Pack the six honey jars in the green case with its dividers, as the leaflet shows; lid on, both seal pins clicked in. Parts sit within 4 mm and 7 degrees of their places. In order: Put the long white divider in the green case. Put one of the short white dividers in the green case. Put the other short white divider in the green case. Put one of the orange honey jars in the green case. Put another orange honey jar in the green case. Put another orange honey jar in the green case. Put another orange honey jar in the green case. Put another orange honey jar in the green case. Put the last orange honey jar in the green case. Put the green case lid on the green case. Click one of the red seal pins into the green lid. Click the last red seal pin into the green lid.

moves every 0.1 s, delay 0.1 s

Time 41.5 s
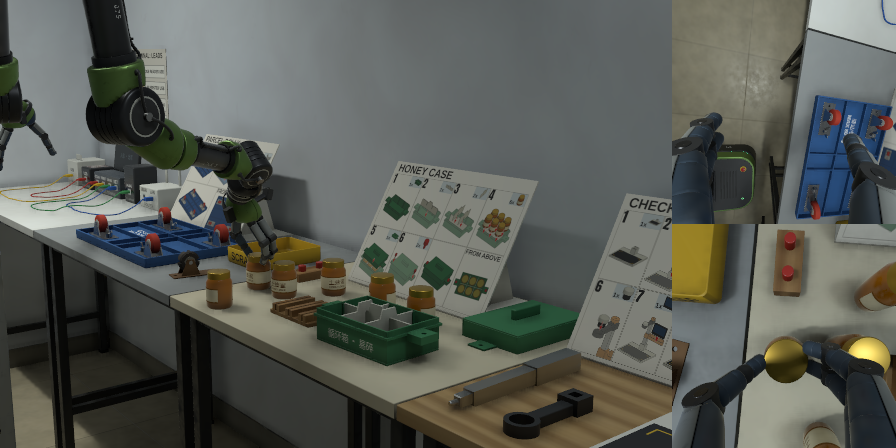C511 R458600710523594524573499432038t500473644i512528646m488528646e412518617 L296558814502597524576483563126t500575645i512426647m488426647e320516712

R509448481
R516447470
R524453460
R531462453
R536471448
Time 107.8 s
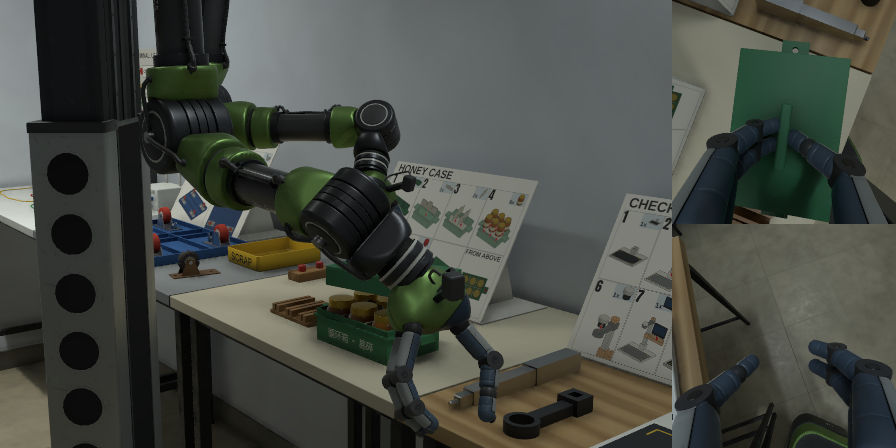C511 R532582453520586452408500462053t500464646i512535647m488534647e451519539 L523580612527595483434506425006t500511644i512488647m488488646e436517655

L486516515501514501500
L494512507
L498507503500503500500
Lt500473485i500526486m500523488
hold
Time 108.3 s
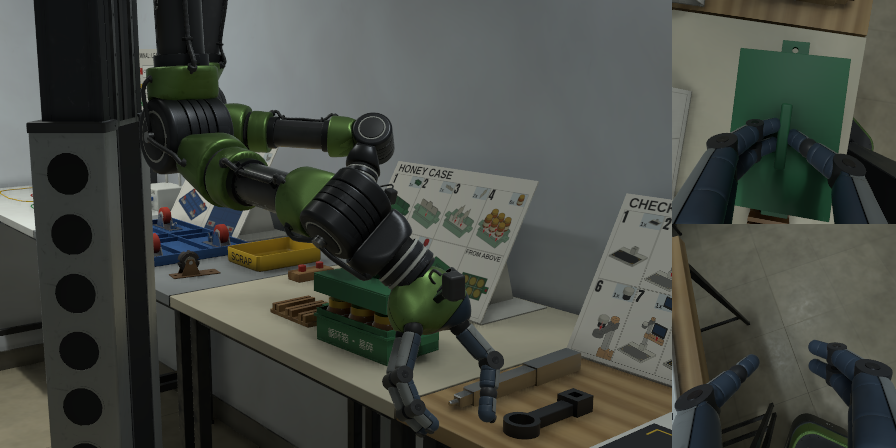C511 R532583453520586452408500462053t500464646i512535647m488534647e451519539 L519585615524595480425506434006t500511644i512488647m488488646e435517654

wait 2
L499500501
L498501501501499499500
L498503501502499498500
L497504500502498498500
L498504500
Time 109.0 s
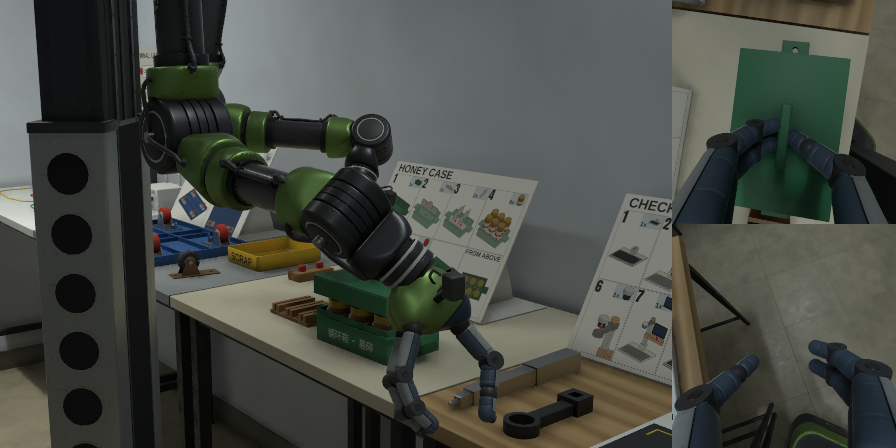C511 R532583453520586452408500462053t500464646i512535647m488534647e451519539 L519586616526595482426508433006t500511644i512489647m488488646e434517655

L498505500
L499506501
L499506501
L499506501
L499506501
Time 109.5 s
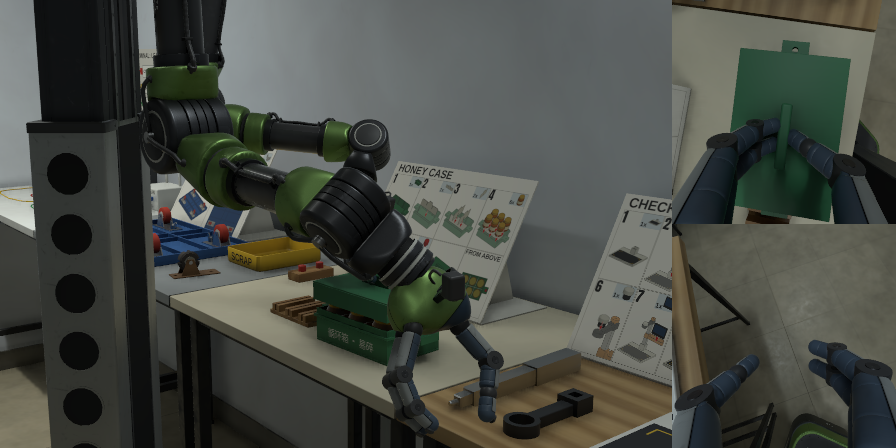C511 R532583453520586452408500462053t500464646i512535647m488534647e451519539 L519589616527595483426508433006t500511644i512489647m488488646e434517655

L499506500
L499506500
L499506500
L499506501
L499506501
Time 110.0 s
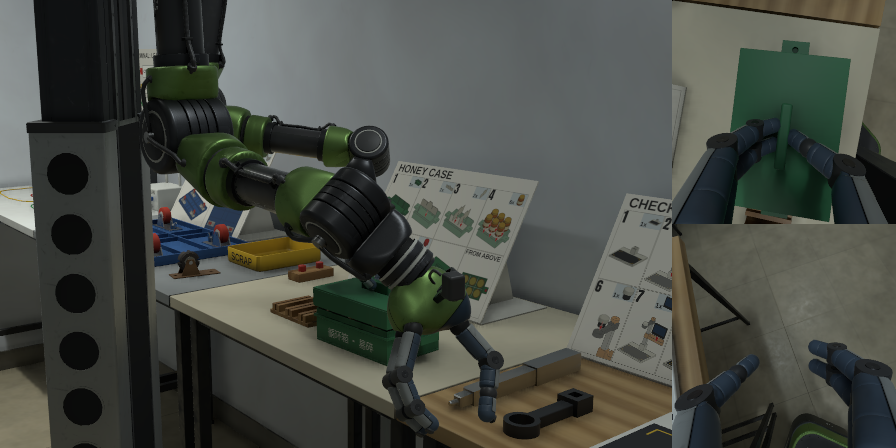C511 R532583453520586452408500462053t500464646i512535647m488534647e451519539 L519592616527595483426508433006t500511644i512489647m488488646e435517655

L499506501
L500506500
L499506500
L499505500
L499503501t500474486
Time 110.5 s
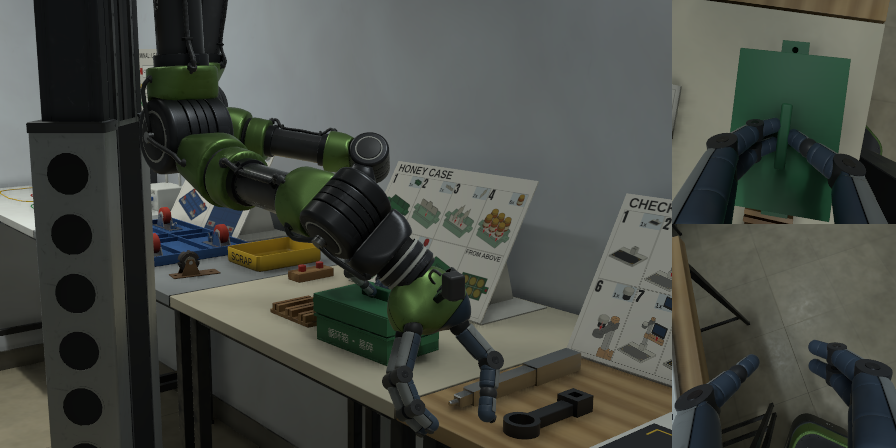C511 R532583453520586452408500462053t500464646i512535647m488534647e451519539 L519594616527595483426508433006t500511644i512489647m488488646e436517655

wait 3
L499501500t500486494i500514494m500512495
Lt500501500i500501500m500501500
Lt500501500i500499500m500499500
Lt500503500i500498500m500497500
L499500500t500503500i500497500m500496500
L499498501t500505500i500494499m500494500
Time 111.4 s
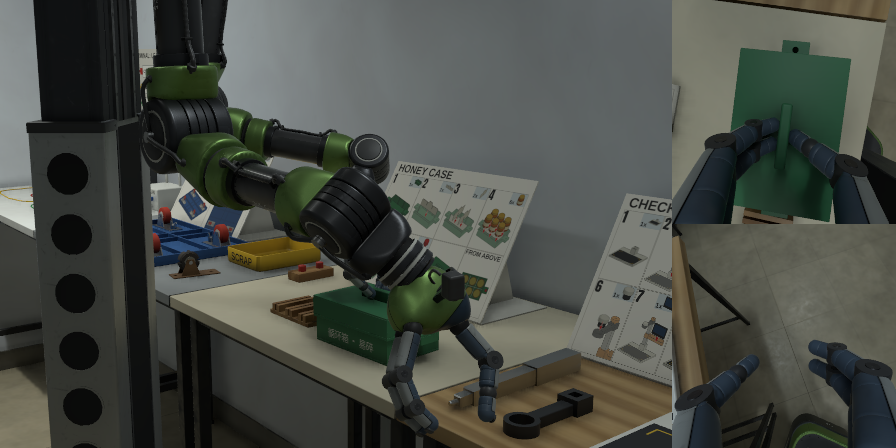C511 R532582453520586452408500462053t500464646i512535647m488534647e451519539 L519595616527595483426508433011t500514645i512486647m488486646e436517655

L499493501t500505501m500493501
L500487502m500496501
L503481506500496500500m500499500
L507477512500492501500t500501500m500501500
L515472524501486502500t500501500
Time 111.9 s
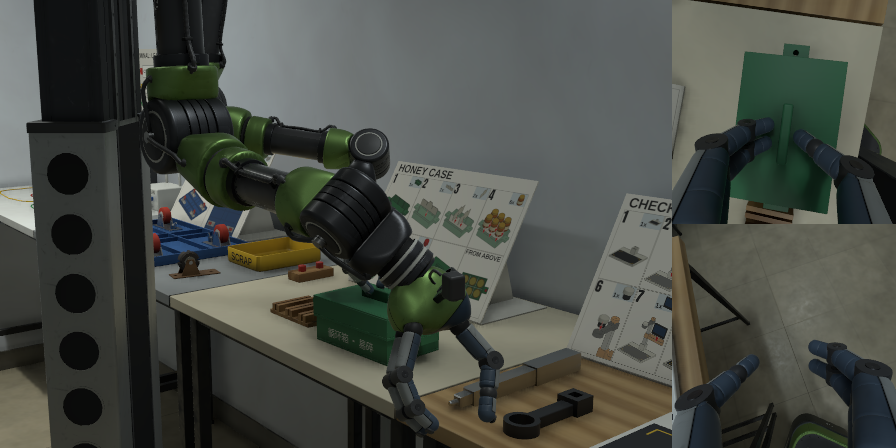C511 R532583453520586452408500462053t500464646i512535647m488534647e451519539 L519591616527595483427508432022t500519646i512481646m488480646e435517655

L522470535501480503500
L527469545502475504500
L527470550501471504500
L525473554501468505500
L520476556500466505500
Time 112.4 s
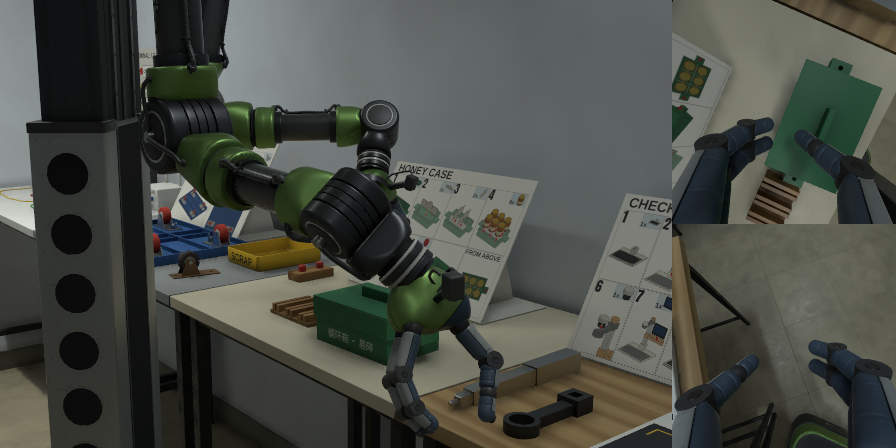C511 R532583453520586452408500462053t500464646i512535647m488534647e451519539 L529578633526596493453506412022t500520646i512481646m488481646e438518649

L514480558500465506500
L506484559500465506500
L498490559499464506500
L491496559499464506500
L483502558498464507500
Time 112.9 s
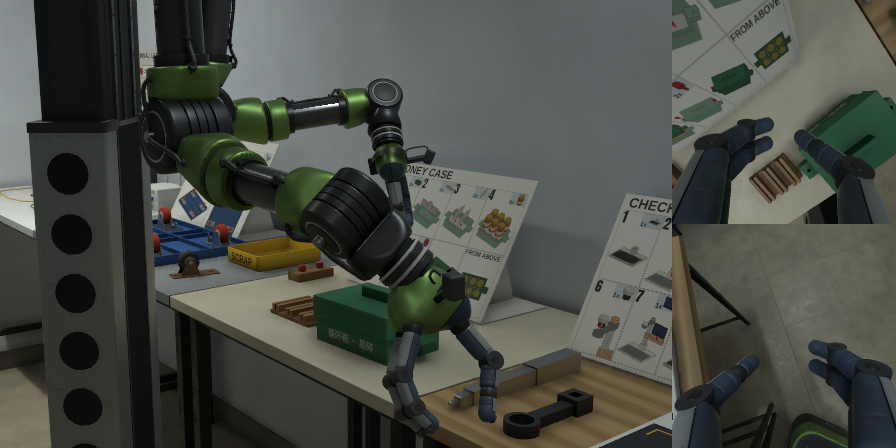C511 R532583453520586452408500462053t500464646i512535647m488534647e451519539 L533571657518598502501502400022t500520646i512481646m488481646e441518645

L476507558498465507500
L471511557498465506500
L467515557498466506500
L464519555498468505500
L462521553498470505500
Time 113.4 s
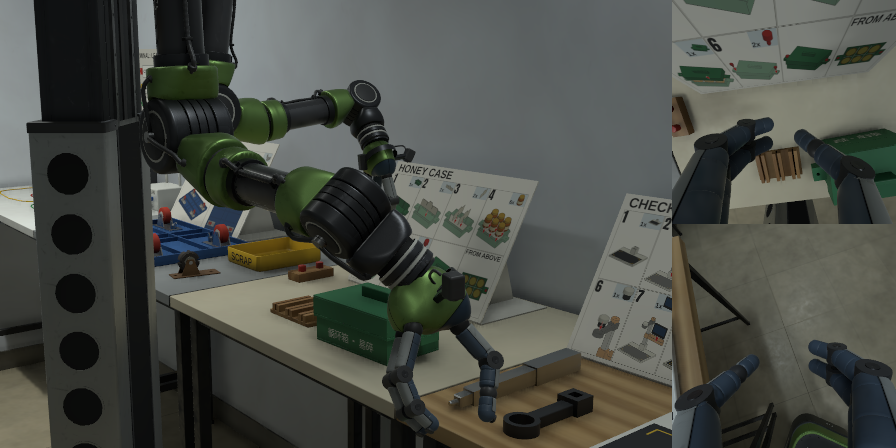C511 R532582453520586452408500462053t500464646i512535647m488534647e451519539 L523575681507600504549500413022t500520646i512481646m488481646e444518639

L460523551498473504500
L460524550498475503500
L459526550498478503500
L459527549498481502500
L459528548498485502500
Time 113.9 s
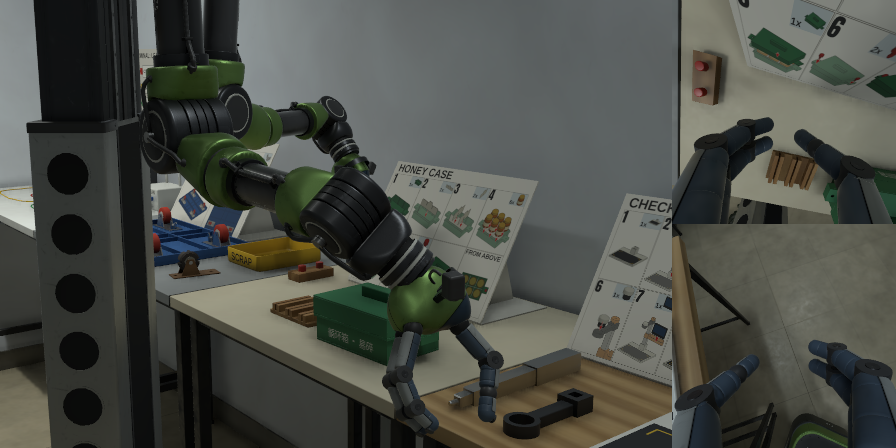C511 R532582453520586452408500462053t500464646i512535647m488534647e451519539 L508583700502600502575500434022t500520646i512481646m488481646e449518638

L459529547499488501500
L459530547
L460530546
L463528541501499501500
L468525535
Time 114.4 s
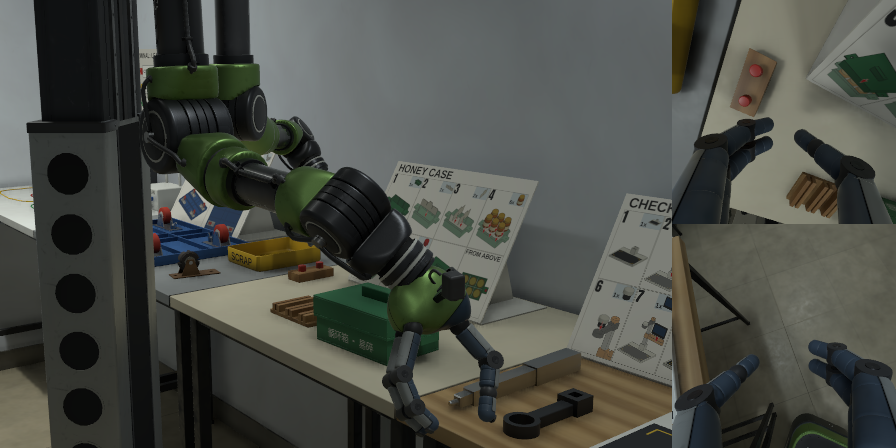C511 R532582453520586452408500462053t500464646i512535647m488534647e451519539 L490597722501600499585499447022t500520646i512481646m488481646e456519652

L478520524
L486515514
L493509506
L497504502
hold
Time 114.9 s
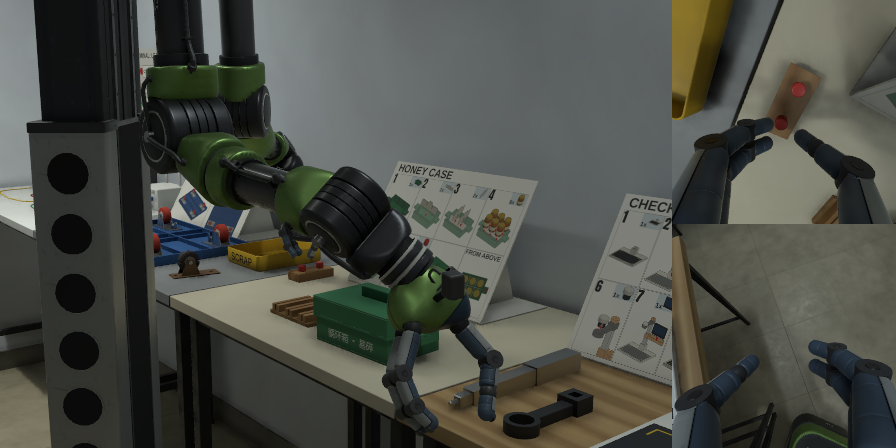C511 R532582453520586452408500462053t500464646i512535647m488534647e451519539 L482604730500600500585500447022t500520646i512481646m488481646e457519659

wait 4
L499500499
hold
hold
hold
L500507500
L500514500
